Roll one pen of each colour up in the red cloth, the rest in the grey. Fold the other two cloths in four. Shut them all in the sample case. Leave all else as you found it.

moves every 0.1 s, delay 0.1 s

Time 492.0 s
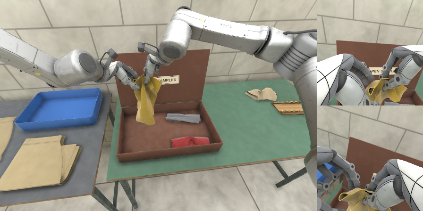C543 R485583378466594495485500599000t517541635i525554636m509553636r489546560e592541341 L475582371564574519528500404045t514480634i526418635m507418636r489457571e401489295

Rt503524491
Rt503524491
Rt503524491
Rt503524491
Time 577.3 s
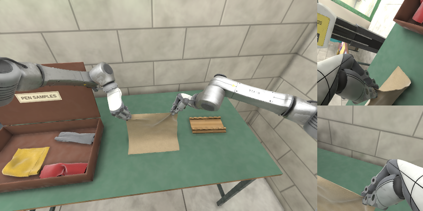C543 R516630378456590498484494598000t517541636i526549634m507553636r489547560e623578318 L460631367545588512484495599000t517456635i526446636m505452633r489454560e399548319

R498520514504501500500t503525490 L498519514504500501500t503477491
R498519514504501500500t503525490 L498520514504500500500t503477491
R498517512504500500500t503525490 L498518512504500500500t503477491
R499514510503500500500t503525490 L498514510503500501500t503477491
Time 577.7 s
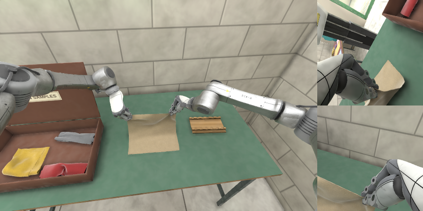C543 R515638385455589502484489598000t517541636i526549634m507553636r489547560e619584319 L459639374545588517484490598000t517456635i526446636m505452634r489454560e404555321

R499511507503500501500t503525490 L498510507503499501500t503477491
R500508505t503525490 L499508505t503477491
Rt503525490 Lt503477491
R499501500t503525490 Lt503477491
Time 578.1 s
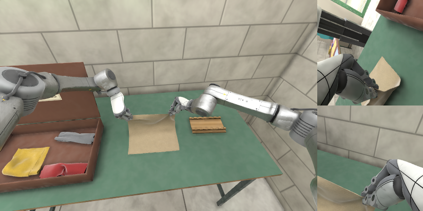C543 R515643388454589505484486598000t517541635i526549634m507553636r489547560e618587319 L459643377544587519484487598000t517456635i526446636m505452634r489454560e406559322

Rt503525490 Lt503477491
Rt503525490 Lt503477491
R500500498t503525490 L500501498501500500500t503477491
R501501493501500500500t503525490 L501502494503500500500t503477491
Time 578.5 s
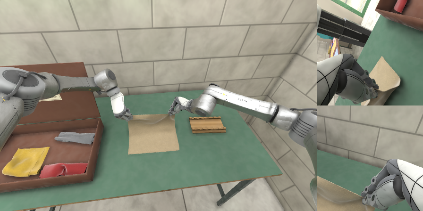C543 R515643388454589505484486598000t517541635i526549634m507553636r489547560e617587319 L458643377544587520484486598000t517456635i526446636m505452634r489454560e406559322

R501502487t503525490 L501503488504500501500t503477491e489490496
R502503481502500500500t503525490 L501504481506500501500t503477491e484485495
R502505478502500500500t503525490 L501505478508500501500t503477491
R502507477502500500500t503525490 L502507477509500501500t503477491
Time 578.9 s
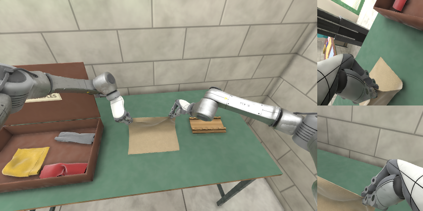C543 R516644383454589507484484597000t517541635i526549634m507553636r489547560e619589316 L459645372543586526484479596000t517456635i526446636m505452634r489454560e402555320

R502509477503500500500t503525490 L502509478508500501500t503477491
R502511478503500500500t503525490 L502511479507500501500t503477491
R502513478503500501500t503525490 L502513480507501500500t503478491
R502513479503500501500t503525490 L501514480506501500500t503478491
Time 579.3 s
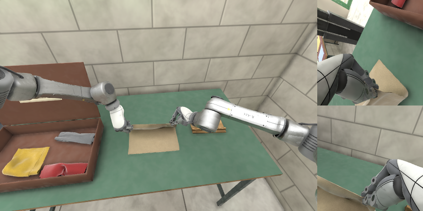C543 R517648374454588510484480597000t517541635i526549634m507553636r489547560e623594310 L460649364541584536484467593000t517456635i526446636m505451634r489454560e394550316

R501514480503500500500t503525490 L501514481506500501500t503478491
R501515480502500500500t503525490 L501515482506500501500t503478491
R502515480502500500500t503525490 L501516482505500500500t503478491
R502516481503500501500t503525490e502520478 L501517483504500500500t503478491
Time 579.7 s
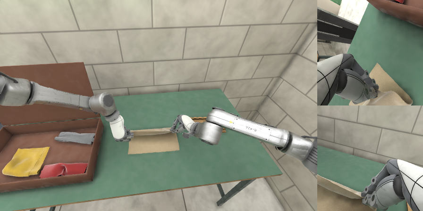C543 R518653366453587514484477596000t517541635i526549634m507553636r489547560e625600303 L461655357540580544485459590000t517456635i526446636m505451634r489454560e390550314

R501517482503500501500t503525490e500526473 L501517484504500501500t503478491
R501519483503500500500t503525490e496536464 L501517485504500501500t503478491
R502518484503500500500t503525490e491541456 L502517485503500500500t503478491
R502517485503500500500t503525490e490537457 L502515486503500500500t503478491
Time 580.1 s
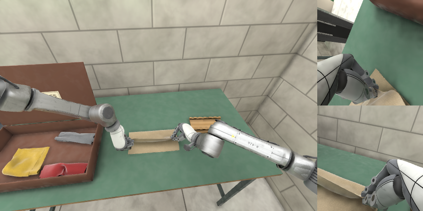C543 R518660359453586517484473595000t517541635i526549634m507553636r489547560e626611292 L462662351540578548485453587000t517456635i526446636m505451634r489454560e389552313

R502514487503500500500t503525490e490528464 L501514489503500501500t503478491
R501511491t503525490e492520474 L500511492t503478491
R501508494501501501500t503525490e494513482 L500507494501500500500t503478491
R500505496t503525490e497507490 L500504496t503478491
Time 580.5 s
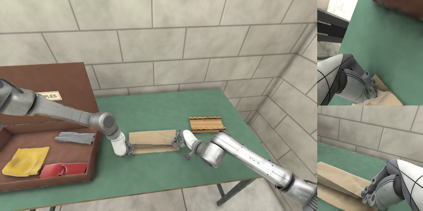C543 R519665355453586520484470594000t517541635i526549634m507553636r489547560e622623276 L462667347539577551486450586000t517456635i526446636m505451634r489454560e390555314

R500501498501500500500t503525490e499502496 Lt503478491
Rt503525490 Lt503478491
Rt503525490 Lt503478491
Rt503525490 Lt503478491
Rt503525490 Lt503478491
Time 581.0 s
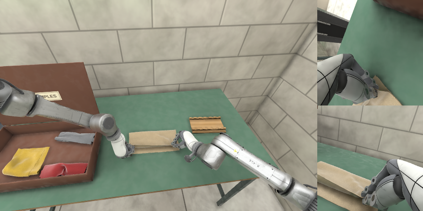C543 R519666354452585520485469594000t517541635i526549634m507552636r489547560e622625274 L463667346539577551486450586000t517456635i526446636m505451634r489454560e390555314

Rt503525490 Lt503478491
Rt503525490 L499500500t503478491
Rt503525490 Lt503478491
Rt503525490 Lt503478491
Rt503525490 Lt503478491
Rt503525490 Lt503478491
R500501498t502521492i497496498m498492495r500499501 L500500499499500500500t502481493i497508497m501505497r500500501
R500500497499500500500t500507496i499507501m499505498r500498505e499502498 L500500498497500500500t500496497i499496500m502493500r500502505
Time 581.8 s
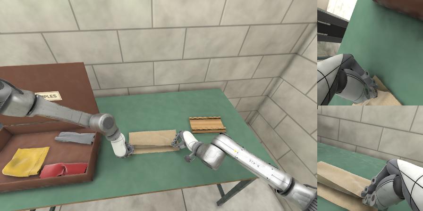C543 R519666354452585520485469594000t517541635i526549634m507552636r489547560e622625274 L462667347539577551486450586000t517456635i526446636m505451634r489454560e390555314

R500500497498500500500t498490499i501519503m500517500r500499507e498503498 L500500497496500499500t498513499i501484500m501483501r500503507
R500500497497500500500t497483499i500525501m501522501r500498509e497503498 L500499496496500499500t497519500i500483500m501472504r500501506
R500499497497500500500t497482500i500522499m501518501r500498507e498502498 L500499496496500499500t497519500i500481499m500478501r500501506
R501499496498500499500t498491500i499512499 L501499497495500499500t498510500i499489499m500489500r500500505
